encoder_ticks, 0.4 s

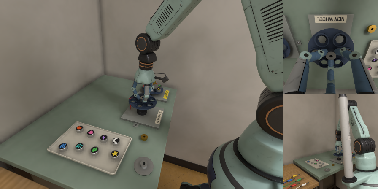R joints 12 18 114 2 40 -84, 413 -91 100, 0 0 -100, 33 94 0, 22, tips 0 -18 146, 16 9 146, -17 10 146. Torso joints 269. Base. Camera 171 424 456, 38 -77 -51, -88 -47 7
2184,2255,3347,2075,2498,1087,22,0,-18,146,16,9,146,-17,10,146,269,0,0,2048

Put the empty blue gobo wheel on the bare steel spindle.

2184,2257,3348,2075,2494,1086,7,0,-7,141,2,1,138,-3,2,139,269,0,0,2048
